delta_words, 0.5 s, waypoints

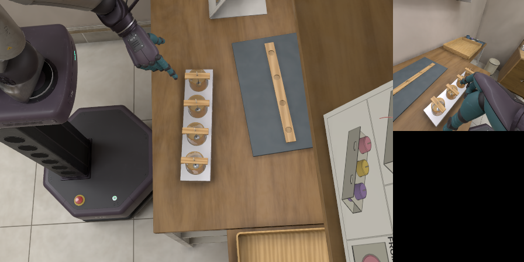R -159 1000 554, 43 89 14, 32 0 -95, 72, tips 15 -13 123, 15 104 124, 6 43 74, -10 40 65, -21 40 59. Base. Camera 2010, -8 94 32, 100 8 0

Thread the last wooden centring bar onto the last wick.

R left 7 up 8 near 1 ccw 1 close 1t500500501i500502500m500500500r500499501l500499501 B500500500
